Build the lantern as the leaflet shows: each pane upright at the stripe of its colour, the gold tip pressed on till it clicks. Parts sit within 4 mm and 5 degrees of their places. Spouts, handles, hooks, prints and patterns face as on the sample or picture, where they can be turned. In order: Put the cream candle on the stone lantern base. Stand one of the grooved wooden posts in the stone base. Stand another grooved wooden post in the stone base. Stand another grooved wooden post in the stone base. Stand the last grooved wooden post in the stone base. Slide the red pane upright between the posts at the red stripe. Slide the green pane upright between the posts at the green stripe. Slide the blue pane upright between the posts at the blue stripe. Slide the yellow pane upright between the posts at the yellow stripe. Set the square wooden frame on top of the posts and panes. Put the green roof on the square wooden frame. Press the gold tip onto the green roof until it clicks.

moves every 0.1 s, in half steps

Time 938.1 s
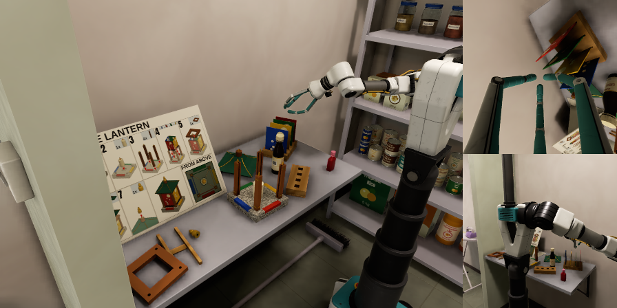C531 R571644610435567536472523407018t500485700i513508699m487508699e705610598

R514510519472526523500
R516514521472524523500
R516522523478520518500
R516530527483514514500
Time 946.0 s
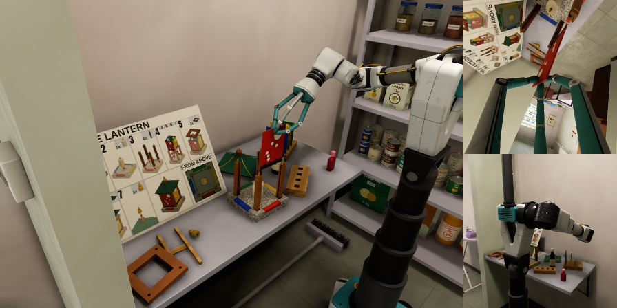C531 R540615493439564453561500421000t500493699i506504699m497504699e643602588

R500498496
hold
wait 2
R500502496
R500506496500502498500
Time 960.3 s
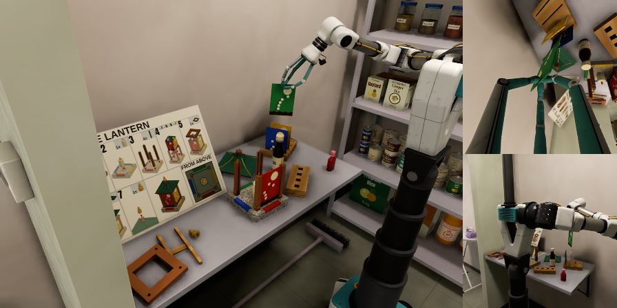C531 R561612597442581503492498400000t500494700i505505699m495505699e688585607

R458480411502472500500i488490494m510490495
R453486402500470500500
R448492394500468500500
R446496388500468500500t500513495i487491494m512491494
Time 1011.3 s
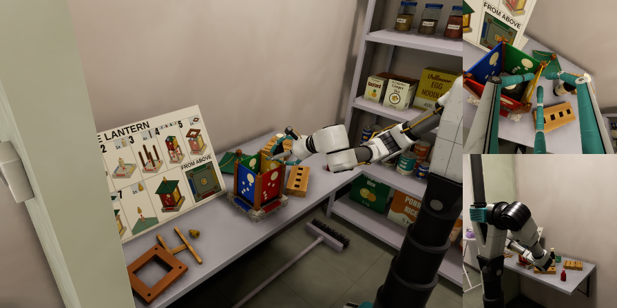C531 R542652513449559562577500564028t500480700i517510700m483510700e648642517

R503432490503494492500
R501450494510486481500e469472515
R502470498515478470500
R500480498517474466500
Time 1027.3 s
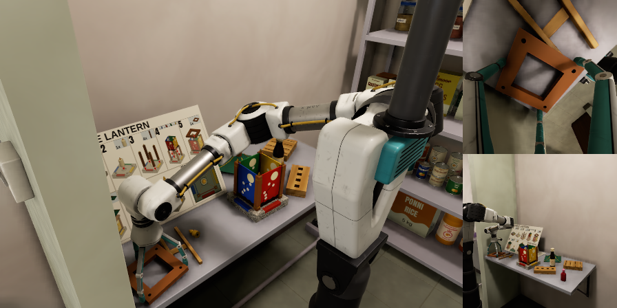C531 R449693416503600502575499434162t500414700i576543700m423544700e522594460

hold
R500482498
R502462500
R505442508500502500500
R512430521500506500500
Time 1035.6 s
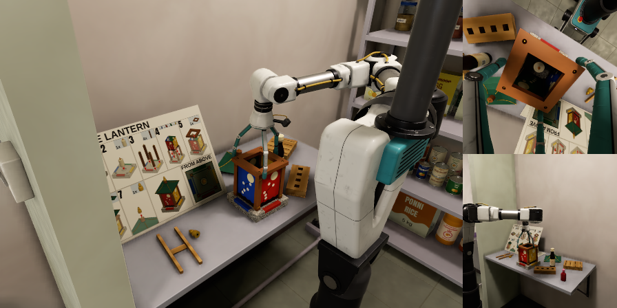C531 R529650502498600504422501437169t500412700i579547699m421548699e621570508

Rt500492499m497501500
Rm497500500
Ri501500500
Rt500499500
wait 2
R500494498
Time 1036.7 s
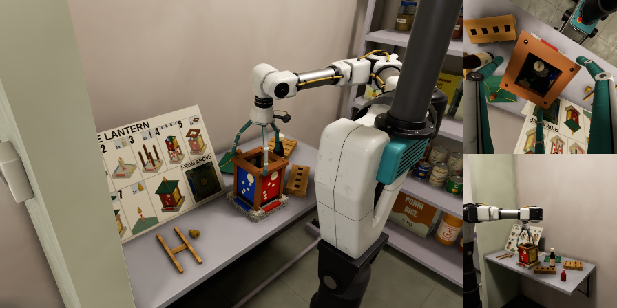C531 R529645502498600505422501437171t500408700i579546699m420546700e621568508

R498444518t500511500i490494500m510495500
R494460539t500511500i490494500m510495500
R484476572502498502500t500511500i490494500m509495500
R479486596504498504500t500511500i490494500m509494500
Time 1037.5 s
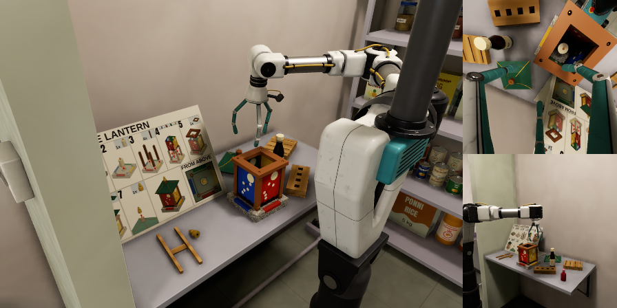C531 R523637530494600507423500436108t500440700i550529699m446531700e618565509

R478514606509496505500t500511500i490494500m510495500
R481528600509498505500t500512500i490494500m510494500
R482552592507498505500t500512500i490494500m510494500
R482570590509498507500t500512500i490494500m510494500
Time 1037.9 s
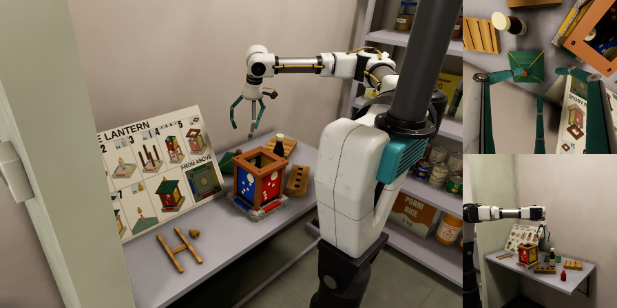C531 R520642548491599511424500435077t500456700i537522699m459524700e613568510

R484588584509498507500t500512500i490494500m510494500e466536503
R485596578509498507500t500512500i490494500m511494500
R486598568507498505500t500506500i496497500m511494500
R485596556506498503500t500505500i497498500m505497500
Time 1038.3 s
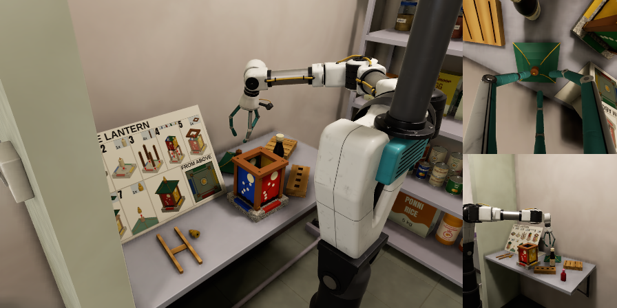C531 R517658563487598514425500434048t500470700i525515699m473516700e607574510

R487580535t500502499m502499499
R492558519t500507498i492495498m506496498
R496530504t500501500i499500500m502499500
Rt500499501
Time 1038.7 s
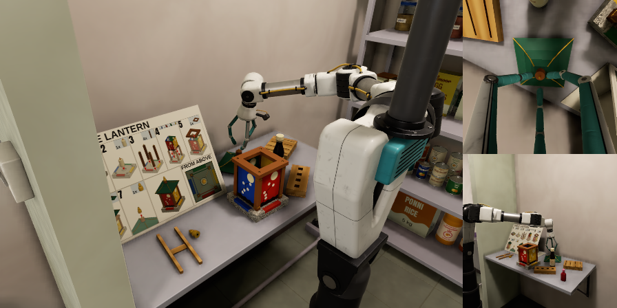C531 R515670569487598515425500433036t500475699i521512698m478513699e602580509

Ri503502501m498501501
R500498496
hold
R500500498
R496512498
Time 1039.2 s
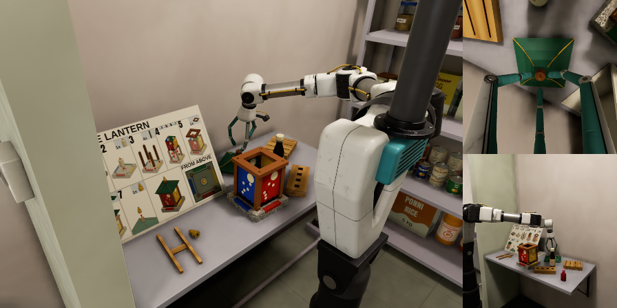C531 R515671569487598516425500433041t500473700i523514699m477514700e601581509

R494528501
R492538501
R492538503
R496532502e482514496
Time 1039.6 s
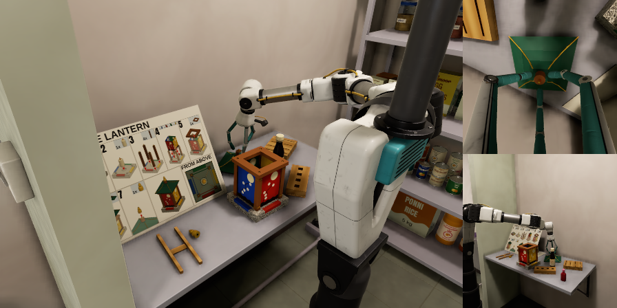C531 R513678570487598515425500433041t500473700i523514699m477514700e599583509

R496524500e486510495
R498512500e490504497
R500504498
hold
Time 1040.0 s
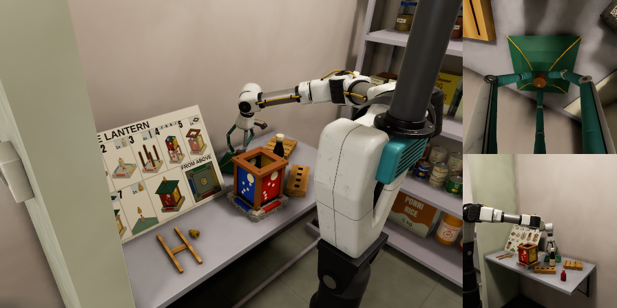C531 R513681570487598516425500433041t500473700i523514699m477514700e597584509

hold
Rt500503500i498499500m503499500
Rt500505500i496497500m504497500
Rt500505500m504497500
Rt500505500i496498500m504497500
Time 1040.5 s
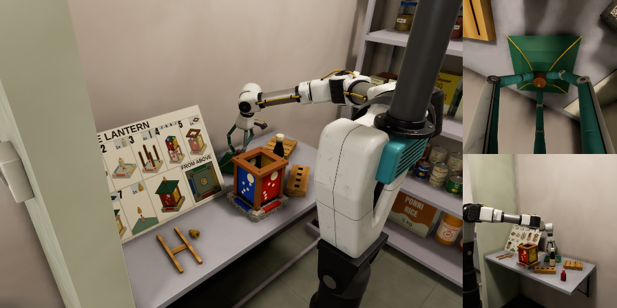C531 R513681570487598516425500433031t500478700i519511699m481511700e597584509

Rt500505500i496498500m505498500
Rt500505500i496498500m505498500
Rt500505500i496498500m505498500
Rt500504498i495497498m505497498
Rt500510496i488492495m513492495
Rt500516494i480488492m520488491
Rt500516494i480488492m521488491
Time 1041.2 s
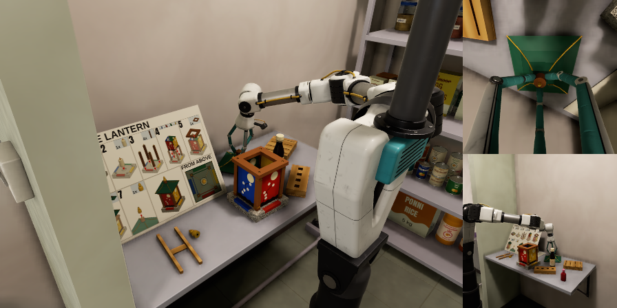C531 R513681570487598515425500433023t500483699i516509699m485509699e597584509

Ri480488492
hold
R500496496t500515495
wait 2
R500480496
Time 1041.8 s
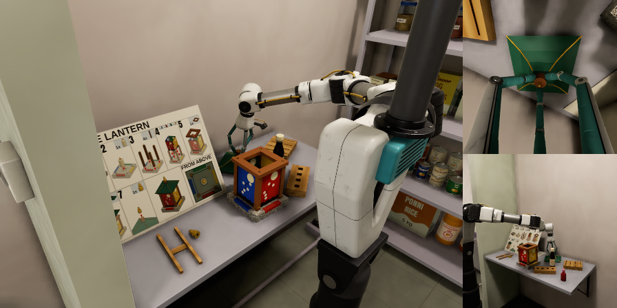C531 R513681570487598515425500433022t500484698i516510699m485509699e597584509

R499460494
R501428490500496502500
R506406481500490502500
R509386469500480500500
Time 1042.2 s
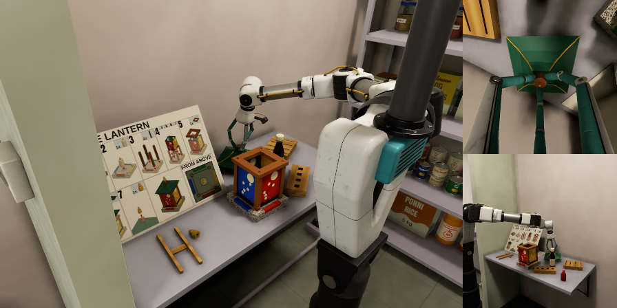C531 R513671569485598515427500432022t500484698i516510699m485509699e600581509

R512378461500472500500e545448506
R510374457500464498500e542448502
R512374455500462498500e542448500
R512376453500460498500e538450499
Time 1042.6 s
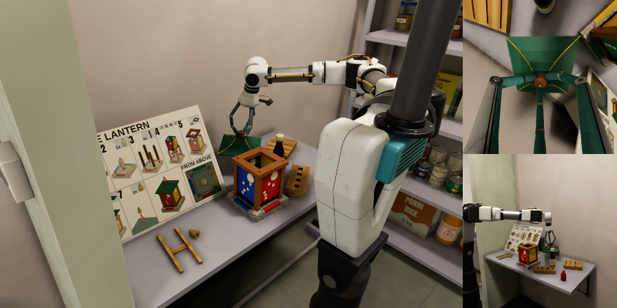C531 R515651563483598513441500419022t500484698i516510699m485509699e609572510

R514378451498460500500
R515382446498462500500
R517388442498462500500
R516402436500466498500
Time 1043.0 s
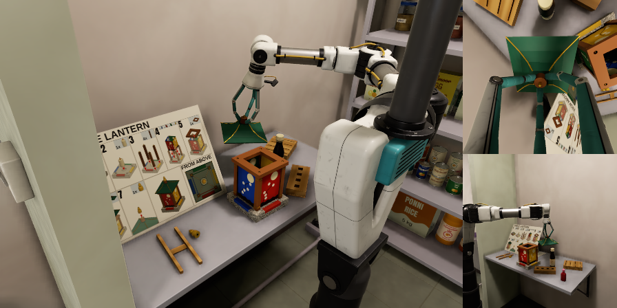C531 R517631554481598508461500408022t500484698i516510699m485509699e615564509

R516414434500468498500
R518434428500470498500
R519450422498470498500
R522470414498470500500e541488490
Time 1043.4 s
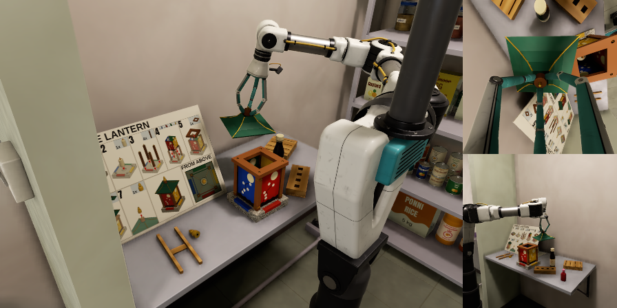C531 R520619542480598505479501402022t500484698i516510699m485509699e621560508

R524484407498470500500t500514496i479488492
R527500395498468500500
R530510385500464498500
R531522379498464498500
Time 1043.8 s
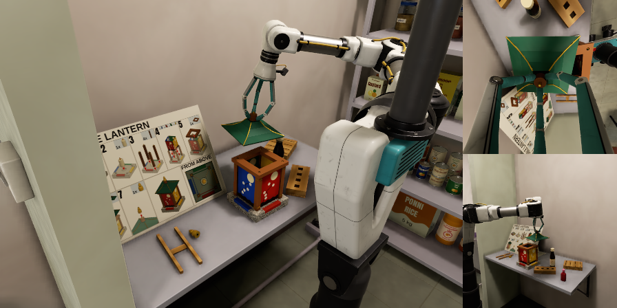C531 R525618525480598501498500400022t500484699i516509699m485509699e628560506

R529530383498466500500
R525538399498476500500
R521540420500486500500
R511540449
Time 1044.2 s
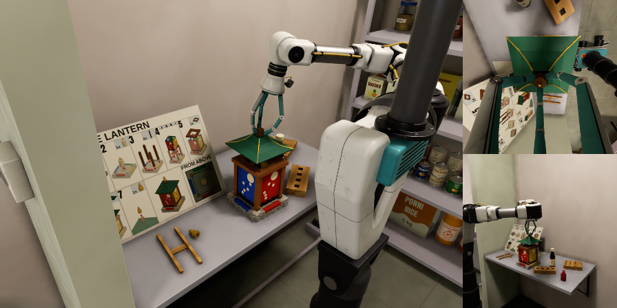C531 R529625507480598497515500401022t500484699i516509699m485509699e635563504

R506534473e514506495
R501520490
R500508496498498500500
hold
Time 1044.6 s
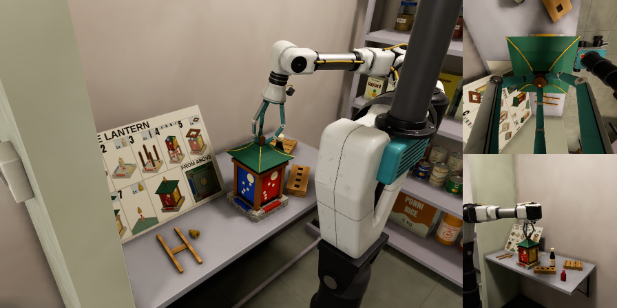C531 R530629504480598497516500401022t500484699i516509699m485509699e636564504

R502496496
hold
R500496496
R498500496502502496500
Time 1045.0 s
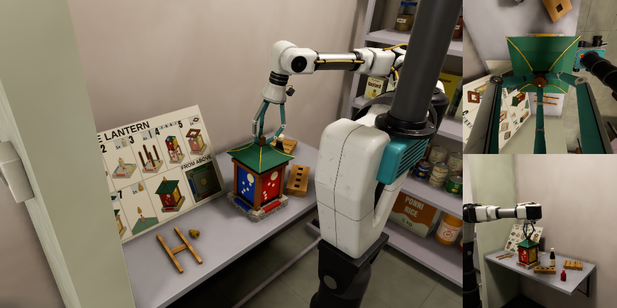C531 R530629504480598496516499401022t500484699i516509699m485509699e636564504

R495504494501504494500
R497506494
R498504496
R500504496
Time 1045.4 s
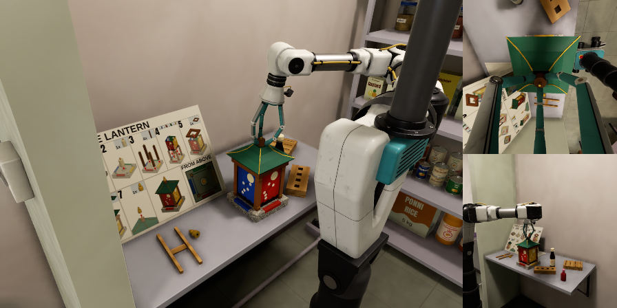C531 R530631504483598497514499401022t500484699i516509699m485509699e634564505

R502502496
R500504496
R500504496
R500504496
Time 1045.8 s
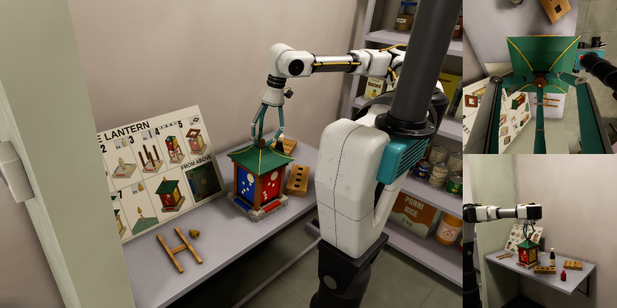C531 R530632504483598497514499401022t500484699i516509699m485509699e634564505

R502504496
R502502496
R500502496
R500502496
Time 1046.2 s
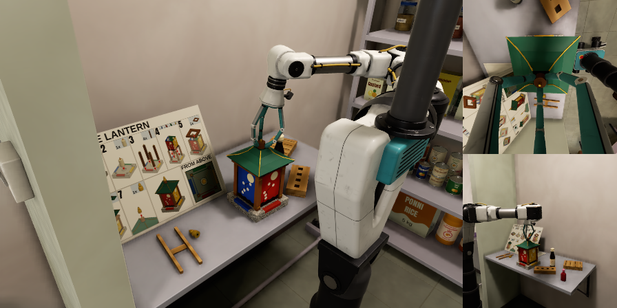C531 R530633504483598497514499401022t500484699i516509699m485509699e634565505

hold
Ri478488491m521489492
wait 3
R498498498
R496498498
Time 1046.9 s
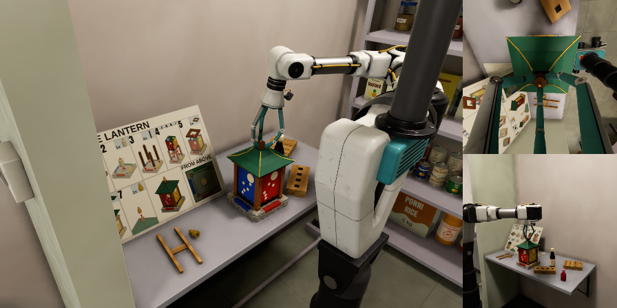C531 R530634504483598497514499401022t500484699i516509699m485509699e634565505

hold
Rt500510497i483491494m516491494
Rt500504499i494497498m505497498
Rt500499500i501500500m499500500
Rt500499500i501501500m499501500
Rt500498500i501501500m499501500
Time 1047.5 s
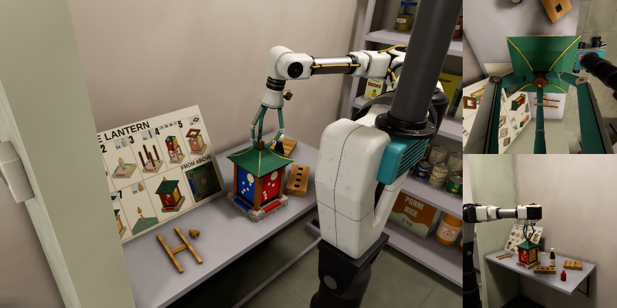C531 R530634504483598497514499401027t500481699i518511699m483510699e633565505

Rt500498500i501501500m498501500
Rt500494500i505503500m495503500
Rt500493500i506503500m494503500
Rt500494500i504502500
hold
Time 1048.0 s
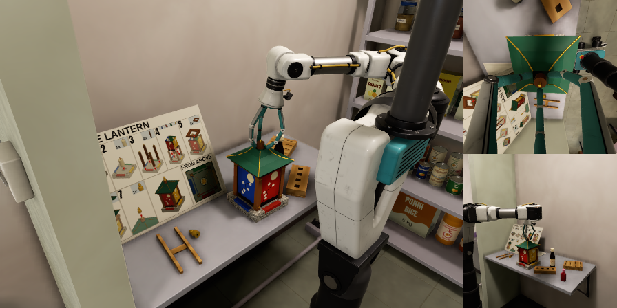C531 R530634504483598497514499401040t500474699i524514699m477513699e633565505

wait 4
R502498498
hold
hold
hold
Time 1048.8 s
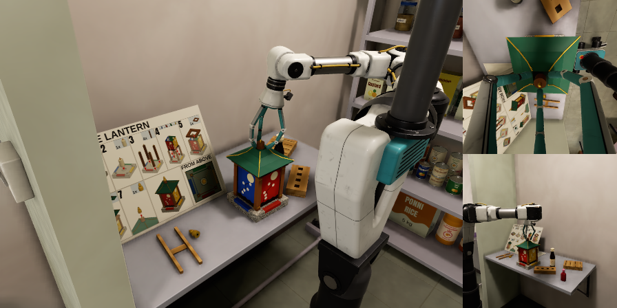C531 R530634504483598497514499401042t500473699i524514699m477514699e634565505

R502478496
R506456497t500502500i498499500m501499500
R508440497i496497499m504497499
R505440493t500508498i489494497m511494497
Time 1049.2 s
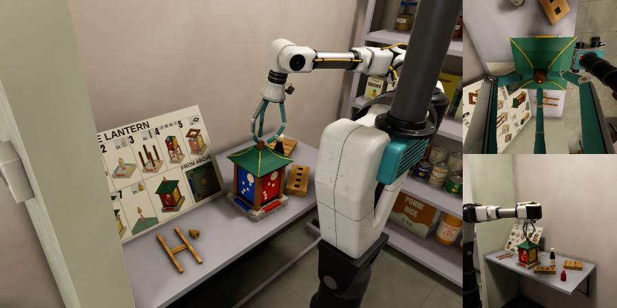C531 R531627504482598497514499401035t500475699i520512699m480511699e634563504

R493458487500502498500t500501500i499499500m502499500
R476482478500504498500i503502501m496502501
R452510462499512494500
R431530450499520492500i502501501e420498521
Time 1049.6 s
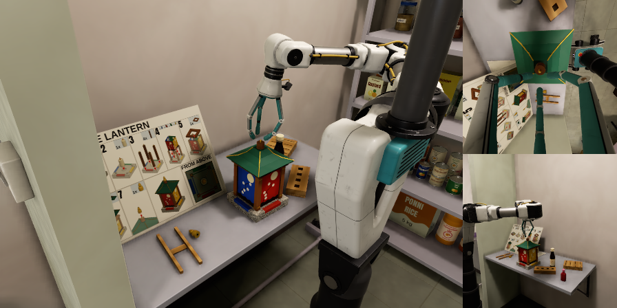C531 R526625500484599497510499401036t500476699i521512699m479512699e630562506

R416546439497530488500
R408554436497538486500
R406558434497542486500
R407560432497542486500
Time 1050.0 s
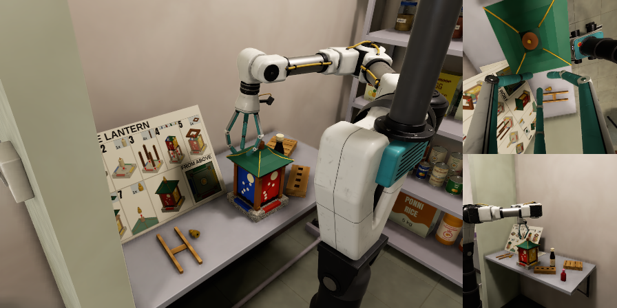C531 R511635490492600498488497401037t500476699i521512700m478512699e609563510

R408562434497542486500
R410564436495544486500
R410568438495544486500
R414572440497544486500e381534477
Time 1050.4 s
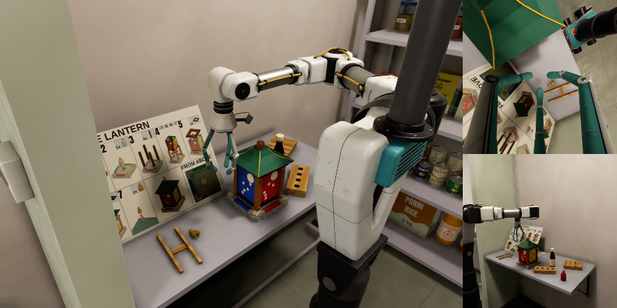C531 R496646480501600496463496407037t500476699i521512700m478512699e586567509

R416576441497542484500e387536470
R418578443497542486500e390536464
R425586447497542486500
R429590450497542486500
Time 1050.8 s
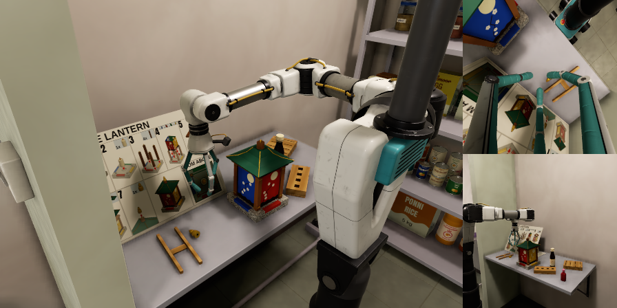C531 R482661470509599492440499420037t500476699i521512700m478512699e565574503

R433596452497542486500
R438600454497540488500
R448598459497530492500
R461592465499518494500
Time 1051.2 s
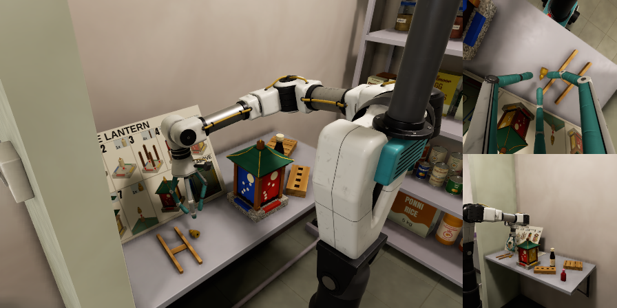C531 R472678463514598488424503435037t500476699i521512700m478512699e550585494

R480574478500508498500
R495554484e488526483
R501530492
R504512496
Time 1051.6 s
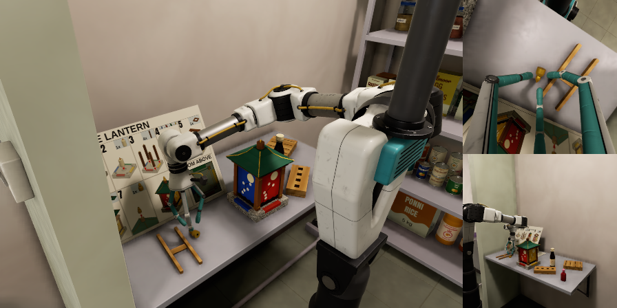C531 R471687460515598487423503436037t500476699i521512700m478512699e546590489

hold
hold
hold
R500510496500498500500
R501522494
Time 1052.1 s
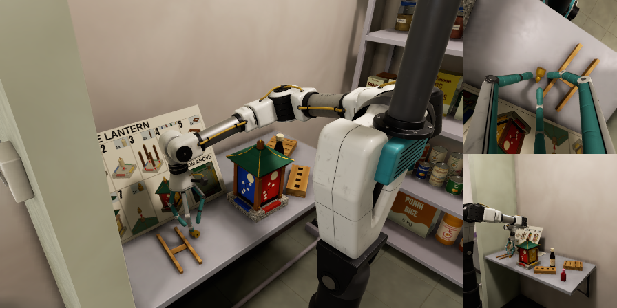C531 R471688460514598487423503436037t500476699i521512700m478512699e547591489

R503530492502498500500
R503526494502498502500
R503522494
R504518496
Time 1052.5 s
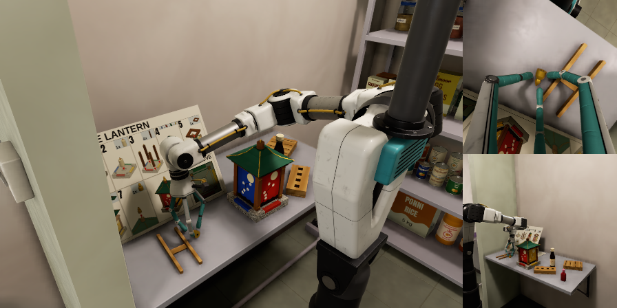C531 R471693460514598488424503435037t500476699i521512700m478512699e547594488

R502512496500500500500
hold
R500500496
hold
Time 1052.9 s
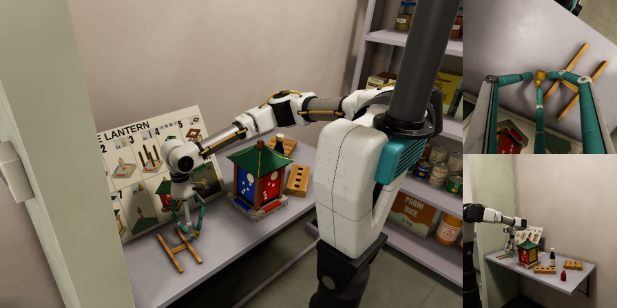C531 R471695460514598488424503435037t500476699i521512700m478512699e547595488

Rt500502501i497498500m502499501
Rt500504501i495497500m504498501
Rt500505500m504498500
Rt500506500i495497500m505497500
Rt500506500i499500500m505497500
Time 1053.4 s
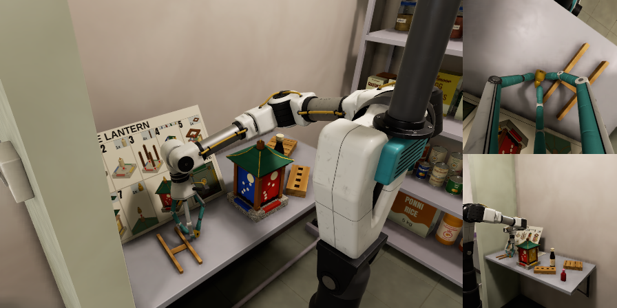C531 R471695459514598488424503435027t500480700i517510700m483510700e547595488

Rt500500499m505497500
Rt500504498i494495498m505497498
Rt500508497i488492496m509495496
Rt500509498i490493496m506496497
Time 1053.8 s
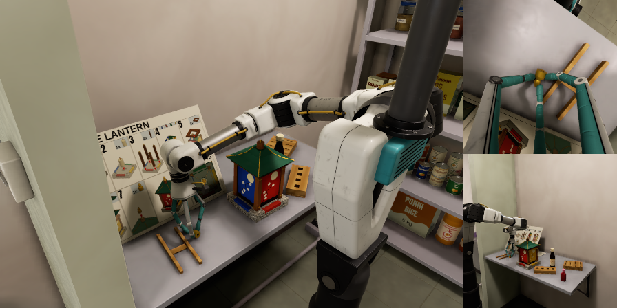C531 R471695459514598488424503435021t500482699i514510700m488507699e547595488

Ri493493497m503498499
Ri495491498
Ri496490498
hold
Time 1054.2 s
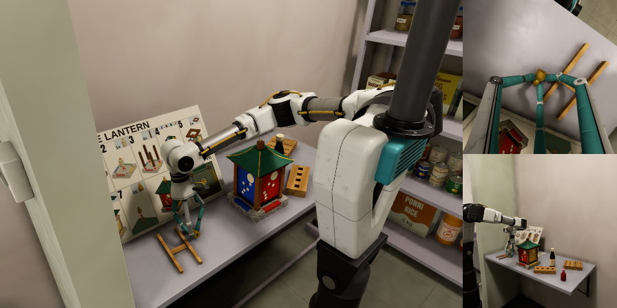C531 R471695459514598488424503435019t500483699i513510699m489507698e547595488

hold
R502494502500488500500
R504492504500474500500i495490497m500498500
R505492506500462500500
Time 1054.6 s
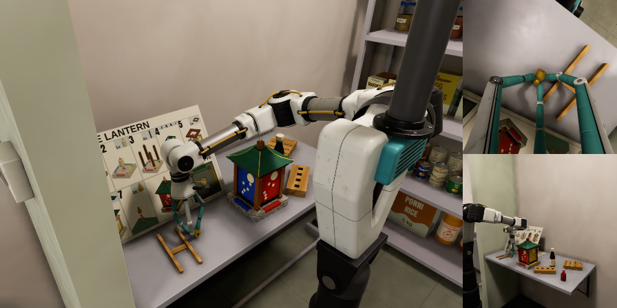C531 R472694460515598489428503431019t500482699i514510699m489507698e547594488

R502494504500456500500
R502496504500454500500
R502498504502454500500e488488495
R504498502502454500500
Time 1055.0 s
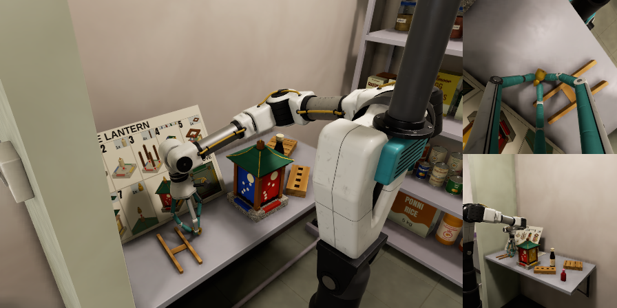C531 R473694462517598493449503414019t500482699i514509699m489507698e545593487

R502498502502454500500
R502496502500452500500
R502498502500452500500
R504498502500452500500
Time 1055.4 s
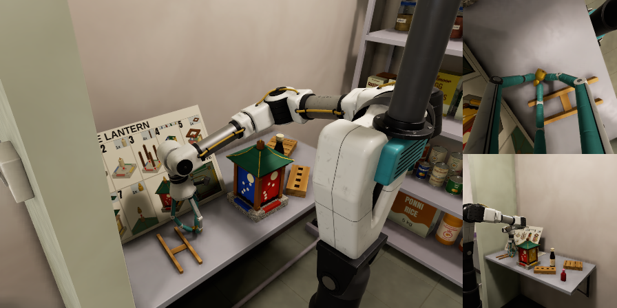C531 R473694463518598498475503403019t500482699i514509699m489507698e544592487

R504498502500454500500m499498500
R504498502500454500500
R502498502500454500500t500507498i496492497m498499500
R502498502502454500500t500506498i497493498m498500500e496488500
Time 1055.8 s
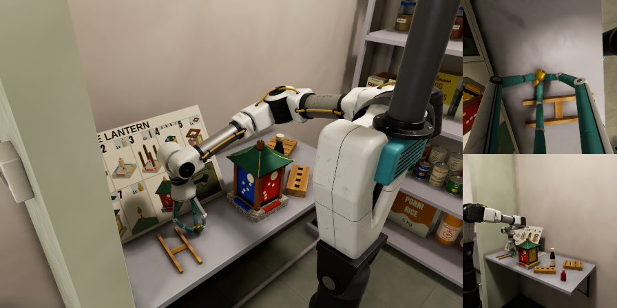C531 R474694464518598503503503400020t500482699i514509699m488507699e543591487

R502498502502454500500
R504498502500452500500i496493498
R504498504500452500500t500507498
R507498505500454500500
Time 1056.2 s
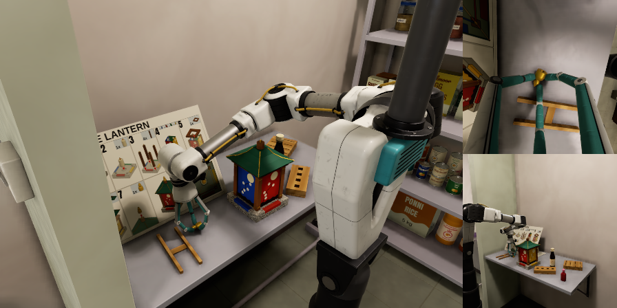C531 R474694465517598508531503405021t500482699i514510699m487507699e543589487

R504498504500454500500
R504496502500454500500
R504498502500452500500
R506498501500452500500e505486508
